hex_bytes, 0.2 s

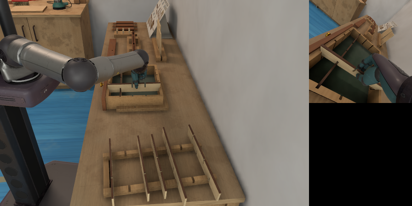R -76 641 1087, 1 100 5, -11 -5 99, 1, tips 15 38 124, 24 54 125, 6 53 125, -10 40 63, -20 36 58. Base. Camera 724, 1 57 82, 100 -2 0

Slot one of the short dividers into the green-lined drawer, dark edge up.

8017F58A2807816801FFF800800800800800800800800800800800800800800800800800800
